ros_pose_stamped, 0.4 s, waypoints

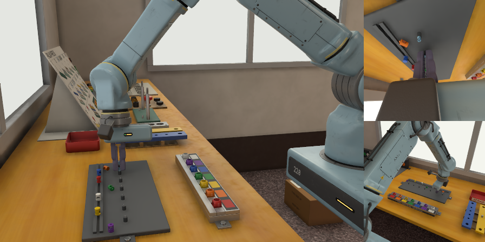R 607 -83 29, 0 16 -99, -100 4 0, 3. Base. Camera 626 693 321, -20 -95 -24, -98 21 -1
pose: {position: {x: 0.6071, y: -0.0831, z: 0.0291}, orientation: {x: -0.690, y: 0.719, z: 0.057, w: 0.057}}
gripper: {position: 0.0034}
base: {forward: 0.0000, left: 0.0000, turn_left: 0.000}

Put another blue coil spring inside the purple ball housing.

pose: {position: {x: 0.5757, y: -0.0866, z: 0.0491}, orientation: {x: -0.690, y: 0.719, z: 0.056, w: 0.058}}
gripper: {position: 0.0000}
base: {forward: 0.0000, left: -0.0004, turn_left: 0.000}
